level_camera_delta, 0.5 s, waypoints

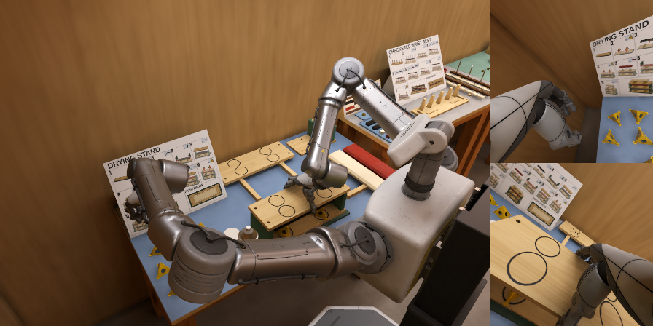R 199 957 981, -3 100 2, -53 -3 85, 104, tips 9 -13 130, 27 129 125, 8 128 127, -12 129 122. L -288 802 751, 0 100 0, 95 0 -30, 39, tips 14 -23 134, 26 -78 136, 6 -79 135, -10 -43 71. Base. Camera 1085, 0 62 78, 100 1 0

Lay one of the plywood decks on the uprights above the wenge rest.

R500510500500500500500t500535504i499485506m500488503r500497501 L500500500500500500501t500500500r500499500 B500500500
